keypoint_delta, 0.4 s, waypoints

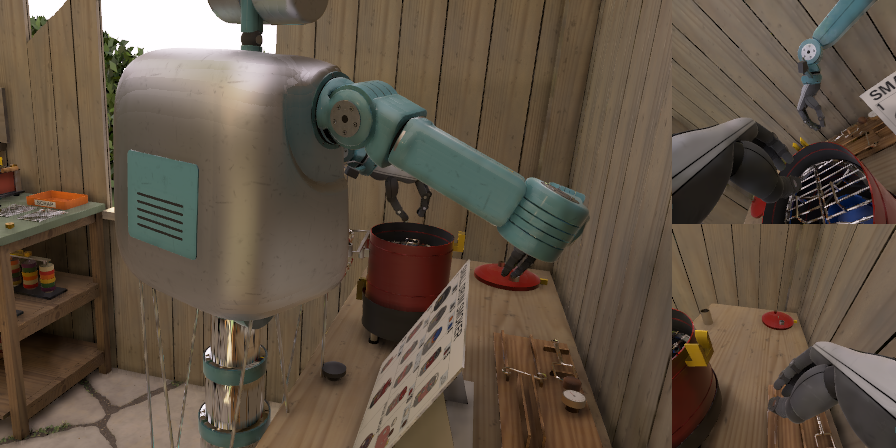R 397 388 1085, -43 88 21, 64 13 76, 12, tips 15 33 124, 21 60 126, 4 60 125. L 189 294 1162, 35 94 3, -94 35 -5, 21, tips 15 -29 125, 21 -64 125, 4 -65 125. Base. Camera 1401, 2 27 96, 100 -6 0

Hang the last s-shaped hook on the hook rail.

R473622425609534471599522467t500500500i500499500m500500500 L500500500504498500496502500t500500499i500500500m500500500 B500500500
